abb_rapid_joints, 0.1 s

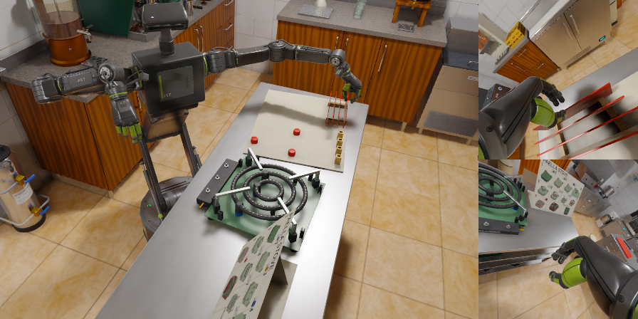R joints 129 67 -96 115 89 -85 49, 440 -281 1168, 0 0 -100, 100 0 0, 24, tips 15 28 125, 23 66 125, 6 66 125, -10 40 66, -22 39 59. L joints 112 84 -108 49 81 -60 13, 395 782 1007, -2 -2 -100, -69 -73 3, 14, tips 15 -32 124, 24 -61 125, 6 -61 125, -10 -40 66, -21 -39 60. Torso joints 410. Base. Camera 1493 -463 1948, -66 38 -65, 48 88 3
T_ROB_R: MoveAbsJ [128.8,66.6,-96.3,115.1,88.6,-85.5,48.6], vmax, fine, tool0;
T_ROB_R: g_MoveTo 23.6;
T_ROB_R: Set_thumb [15.3,27.5,124.6];
T_ROB_R: Set_index [23.4,66.1,125.0];
T_ROB_R: Set_middle [6.3,66.1,125.1];
T_ROB_R: Set_ring [-9.7,40.2,65.7];
T_ROB_R: Set_little [-21.5,39.3,59.4];
T_ROB_L: MoveAbsJ [112.3,84.1,-107.5,48.9,81.1,-60.2,12.6], vmax, fine, tool0;
T_ROB_L: g_MoveTo 14.1;
T_ROB_L: Set_thumb [14.9,-31.9,124.0];
T_ROB_L: Set_index [23.8,-61.1,125.3];
T_ROB_L: Set_middle [6.2,-61.0,125.2];
T_ROB_L: Set_ring [-9.6,-40.3,66.0];
T_ROB_L: Set_little [-21.4,-39.1,59.7];
Set_torso [409.5];
Set_base [0.0,0.0,0.0];

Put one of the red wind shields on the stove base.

T_ROB_R: g_MoveTo 23.9;
T_ROB_R: Set_thumb [14.5,27.2,124.7];
T_ROB_R: Set_index [23.4,66.2,124.9];
T_ROB_R: Set_ring [-9.7,40.2,65.8];
T_ROB_R: Set_little [-21.4,39.3,59.4];
T_ROB_L: MoveAbsJ [111.6,84.3,-107.7,49.1,81.5,-59.5,12.7], vmax, fine, tool0;
T_ROB_L: g_MoveTo 14.2;
T_ROB_L: Set_thumb [15.1,-31.9,124.0];
T_ROB_L: Set_index [23.9,-61.2,125.4];
T_ROB_L: Set_middle [6.2,-60.9,125.5];
T_ROB_L: Set_ring [-9.7,-39.6,66.1];
T_ROB_L: Set_little [-21.0,-38.4,59.6];
